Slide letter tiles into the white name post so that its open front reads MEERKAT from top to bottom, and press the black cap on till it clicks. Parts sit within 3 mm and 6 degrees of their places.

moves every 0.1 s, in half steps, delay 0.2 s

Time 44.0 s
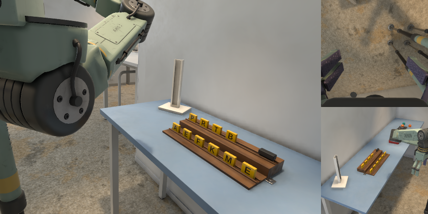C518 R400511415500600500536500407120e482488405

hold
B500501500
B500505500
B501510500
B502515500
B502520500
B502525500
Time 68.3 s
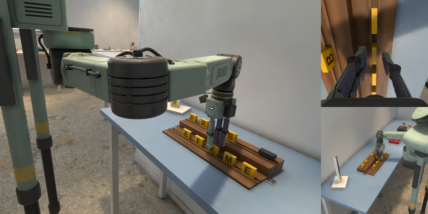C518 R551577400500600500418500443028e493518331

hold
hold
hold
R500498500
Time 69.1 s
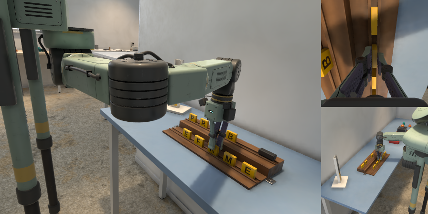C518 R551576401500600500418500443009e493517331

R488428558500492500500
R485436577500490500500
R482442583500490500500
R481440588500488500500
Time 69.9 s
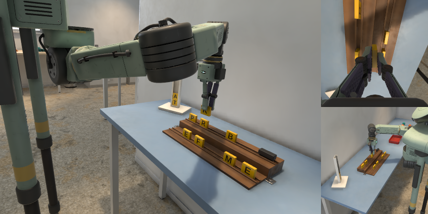C518 R545549428501600500426500433009e508501349

R481442588500488500500
R479442589500488500500
R481444588500488500500
R482444586502488499500
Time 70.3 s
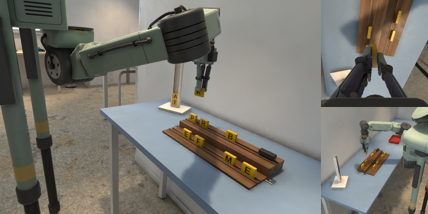C518 R541537448500600500432500427009e515493366

R482444586502490499500
R481444588500490500500
R482444589500488500500
R481446588502488499500
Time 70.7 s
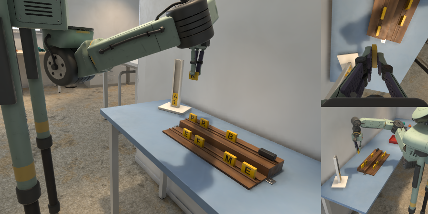C518 R537524466500600500438500422009e518486384

R481450588502490499500
R481456592502492499500
R481466598500492500500
R479476599500494500500
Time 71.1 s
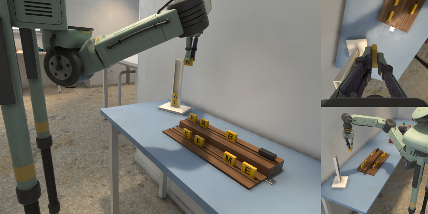C518 R532512488500600500445500416009e517480405

R478488597502496499500
R481498588
R485504571
R490506549
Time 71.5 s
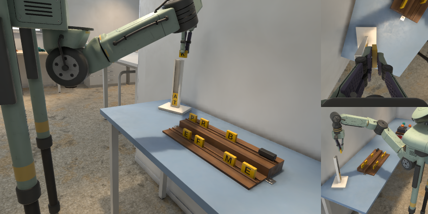C518 R528508507499600499448499414009e513479426

R496504527
R498502514
hold
hold
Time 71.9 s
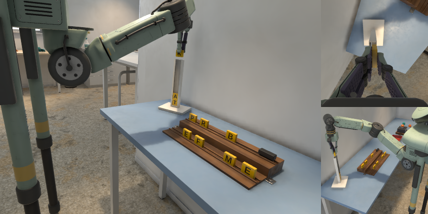C518 R526509516500600500448500415009e510480433

hold
R500510500
R501520502
R503526500
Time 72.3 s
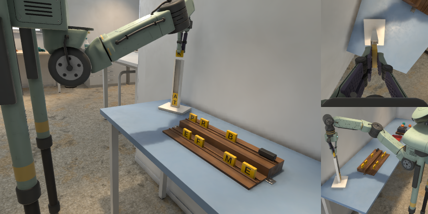C518 R526510516500600500448500415009e511480433

R500526500
R499524498
R500522500500500500523
hold
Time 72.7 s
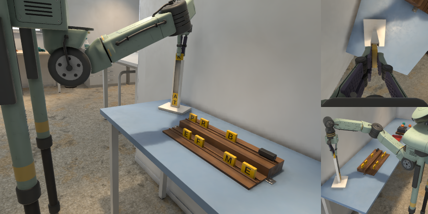C518 R526514516500600500448500415009e512482432

R500502500
hold
hold
hold
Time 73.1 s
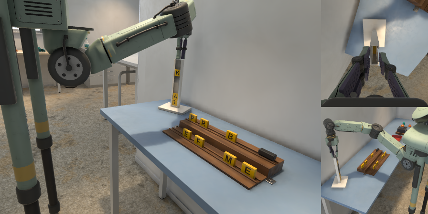C518 R526517516500600500448500415027e513483432

hold
hold
R500484497
R504470489
R513472462
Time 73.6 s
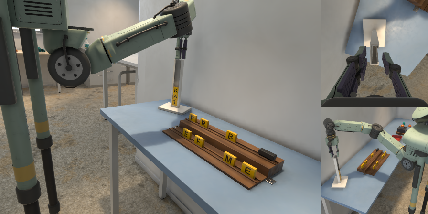C518 R526516516500600500448500415032e513483432

R523488430
R530512409500504500500
R530532409500508500500
R526552415500512500500
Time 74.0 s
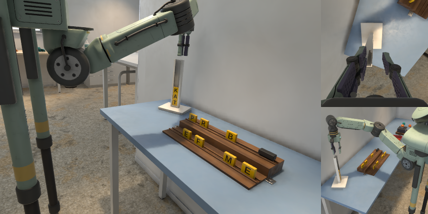C518 R530512506500600500448500415032e516481419

R526562417498514501500
R526568420498514501500
R526568420498516501500
R526570420498516501500
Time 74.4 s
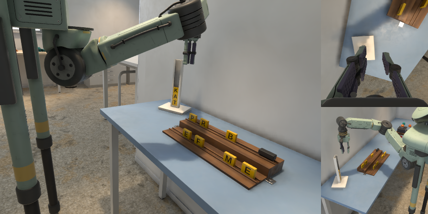C518 R536525486501600500439500420032e520486399

R525568423501516502500
R523568423500516500500
R524566424500514500500
R524568422498514501500
